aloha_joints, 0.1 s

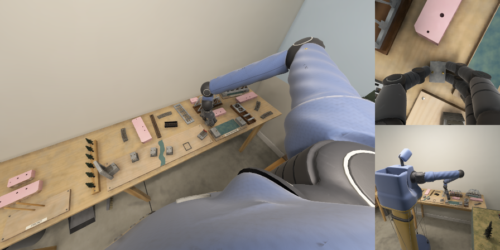R joints 90 51 -124 107 -63 -24 -63, 682 -429 24, 13 -23 -96, -88 -48 -1, 30, tips 0 -26 176, 15 26 178, -15 26 178. Torso joints 912. Base. Head -21 52. Camera 127 -35 834, 57 -22 -79, -36 -93 0
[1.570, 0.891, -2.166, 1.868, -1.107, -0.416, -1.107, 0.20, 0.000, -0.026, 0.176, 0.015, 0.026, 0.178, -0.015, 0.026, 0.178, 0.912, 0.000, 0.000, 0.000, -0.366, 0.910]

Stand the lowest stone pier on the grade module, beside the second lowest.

[1.588, 0.901, -2.160, 1.889, -1.127, -0.415, -1.101, 0.10, 0.000, -0.009, 0.169, 0.015, 0.011, 0.173, -0.015, 0.011, 0.173, 0.912, 0.000, 0.000, 0.000, -0.365, 0.910]
